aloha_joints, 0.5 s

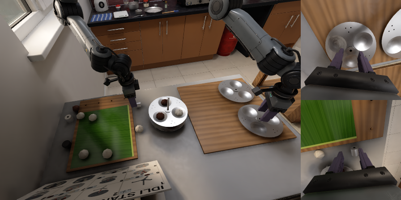R joints -12 22 -25 95 -46 -65 -14, 263 -161 66, 0 7 -100, -100 4 0, 47. L joints 17 1 19 56 16 -72 27, 480 380 62, 0 0 -100, -87 49 0, 45. Torso joints 720. Base. Camera 755 -148 587, -67 10 -74, 20 98 -5
[0.298, 0.019, 0.335, 0.984, 0.275, -1.260, 0.468, 0.48, -0.207, 0.378, -0.444, 1.661, -0.801, -1.142, -0.241, 0.50, 0.720, 0.000, 0.000, 0.000]

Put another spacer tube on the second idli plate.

[0.298, 0.019, 0.336, 0.985, 0.275, -1.260, 0.468, 0.48, -0.085, 0.387, -0.686, 1.603, -0.602, -1.386, -0.219, 0.50, 0.720, 0.000, 0.000, 0.000]
